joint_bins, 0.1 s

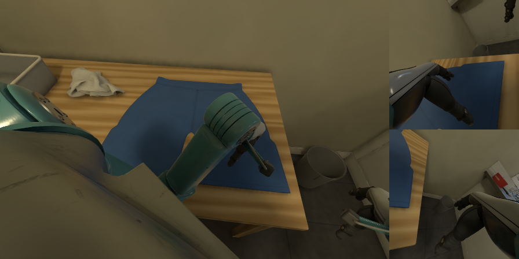R joints 20 13 -21 133 2 -104 24, 442 -167 84, 0 0 -100, 100 0 0, 96, tips 15 -12 123, 21 106 124, 4 106 125. L joints 18 -8 -26 138 -20 -115 12, 399 108 112, -4 0 -100, -100 0 4, 96, tips 15 12 123, 21 -106 124, 4 -106 125. Torso joints 262. Base. Head 43 55. Camera 139 49 526, 43 40 -81, 68 -73 0

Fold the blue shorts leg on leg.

130 129 128 128 136 130 122 255 128 130 129 128 126 129 128 126 128 133 134 129 125 135 128 128 255 128 126 129 128 130 129 128 130 128 127 128 128 128 128 128
